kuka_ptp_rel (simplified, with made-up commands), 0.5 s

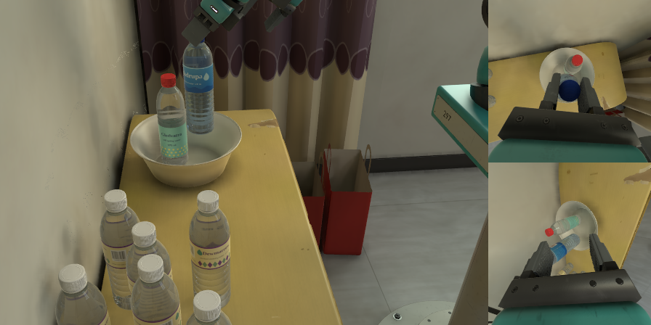R joints 10 20 118 85 -19 158, 546 -358 343, 59 -17 -79, -81 -12 -58, 62. L joints -34 59 71 129 -27 47, 687 -249 348, 60 -25 -76, -38 -93 0, 32. Camera 713 745 699, -10 -82 -56, -99 12 0

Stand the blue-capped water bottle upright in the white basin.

L: PTP_REL {A1 -0.73, A2 1.34, A3 -1.20, A4 0.95, A5 -0.02, A6 -0.97}
L: GRIP(0.0)
